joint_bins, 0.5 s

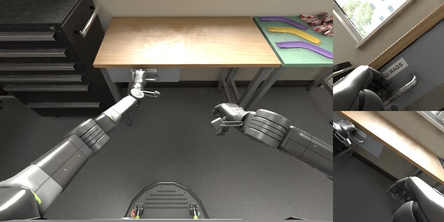R joints 27 57 -42 142 25 -82 66, 372 -192 831, 5 11 -99, 100 0 5, 63, tips 15 8 124, 21 86 125, 4 86 125, -13 87 122, -28 88 109. L joints 51 5 -54 32 -68 -23 118, 743 132 692, 64 0 -77, -77 0 -64, 27, tips 15 -26 124, 21 -67 125, 4 -68 125, -12 -69 121, -27 -71 109. Torso joints 246. Base. Head 0 52. Camera 107 -1 1322, 55 0 -84, 0 -100 0

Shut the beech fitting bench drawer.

128 128 128 128 128 128 128 168 128 128 128 128 128 128 128 128 128 128 128 128 128 128 128 122 134 134 147 147 125 102 77 128 128 128 128 128 128 128 128 128 128 128 128 128 128 128 128 128 128 128 128 128
